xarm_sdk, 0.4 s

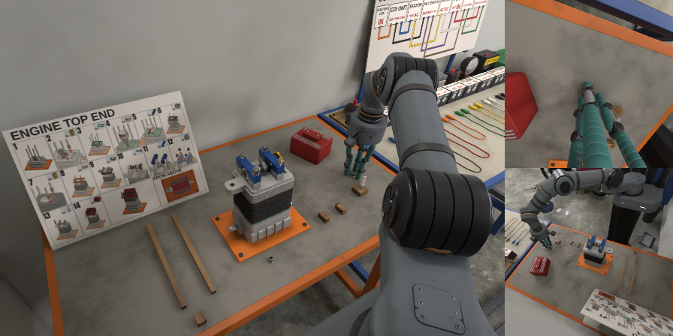R 544 -437 15, 0 0 -100, -52 -86 0, 27. Base. Camera 36 242 684, 65 -39 -65, -50 -87 2
arm.set_servo_cartesian([544.4, -436.9, 15.4, -179.9, 0.0, -31.1])
arm.set_gripper_position(176)
base.move(0.0, 0.0, 0.0)

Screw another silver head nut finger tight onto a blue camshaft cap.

arm.set_servo_cartesian([544.5, -437.0, 15.5, -179.9, 0.0, -31.1])
arm.set_gripper_position(0)
base.move(0.0, -0.1, 0.0)
